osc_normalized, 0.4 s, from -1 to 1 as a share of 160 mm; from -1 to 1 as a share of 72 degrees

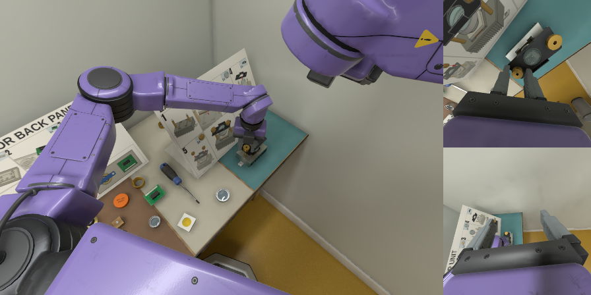R 484 -70 466, 74 -27 -62, -34 -94 0, 94. L 519 63 100, 0 0 -100, 15 -99 0, 32. Base. Head 18 56. Camera 118 22 677, 53 17 -83, 31 -95 0

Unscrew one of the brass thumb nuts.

[0.000, 0.000, 0.000, 0.000, 0.000, 0.000, -1.00, 0.000, 0.001, 0.001, 0.001, 0.000, -0.652, 0.32, 0.000, 0.000, 0.000, 0.000, 0.000]
